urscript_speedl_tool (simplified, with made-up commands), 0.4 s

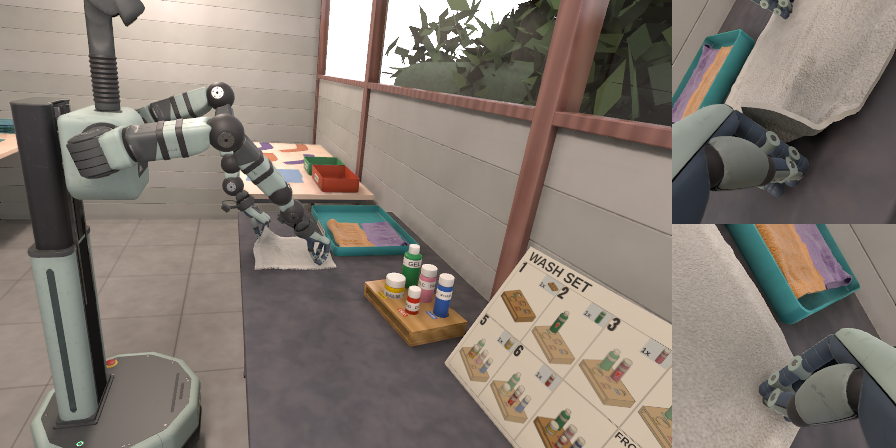R -16 564 1199, 0 100 1, 87 -1 50, 0, tips 12 37 103, 19 39 105, 3 39 104, -11 38 102. L -219 565 1335, 0 100 -1, -100 0 9, 0, tips 12 -39 105, 19 -41 105, 4 -38 105, -11 -38 102. Base. Camera 578, 3 34 94, 100 -8 0

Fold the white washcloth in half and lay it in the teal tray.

right: speedl(in_tool([0.001, 0.000, -0.028, 0.00, 0.00, 0.00]), a=5)
right: rq_move(255)
right: set_thumb([-0.003, -0.021, 0.007])
right: set_index([0.003, 0.018, 0.005])
right: set_middle([-0.003, 0.021, 0.005])
right: set_ring([-0.002, 0.020, 0.005])
left: speedl(in_tool([-0.014, 0.023, -0.007, 0.00, 0.00, 0.00]), a=5)
left: rq_move(255)
left: set_thumb([-0.001, 0.027, 0.009])
left: set_index([0.004, -0.022, 0.007])
left: set_middle([0.000, -0.017, 0.003])
left: set_ring([-0.001, -0.018, 0.005])
set_base([0.000, 0.000, 0.000])
